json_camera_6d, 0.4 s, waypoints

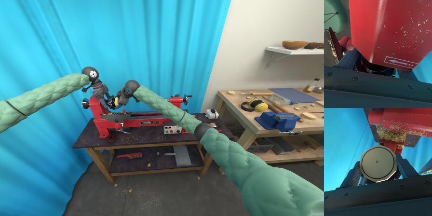R -311 -41 770, -66 39 64, 5 88 -47, 75. L -384 -37 768, 24 80 55, -6 -55 83, 78. Base. Head -5 36. Camera 718, 0 -80 -60
{"right": {"position": [-0.311, -0.041, 0.770], "rotation": [0.747, 0.280, 0.603, 0.054, 0.879, -0.474], "gripper": 0.075}, "left": {"position": [-0.384, -0.037, 0.768], "rotation": [-0.970, 0.227, 0.085, -0.056, -0.549, 0.834], "gripper": 0.078}, "base": [0.000, 0.000, 0.000], "head": [-0.086, 0.630]}

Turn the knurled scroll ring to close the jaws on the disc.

{"right": {"position": [-0.314, -0.041, 0.769], "rotation": [0.747, 0.283, 0.602, 0.048, 0.880, -0.473], "gripper": 0.065}, "left": {"position": [-0.385, -0.036, 0.769], "rotation": [-0.976, 0.137, 0.169, -0.048, -0.894, 0.446], "gripper": 0.078}, "base": [0.000, 0.000, -0.001], "head": [-0.086, 0.630]}
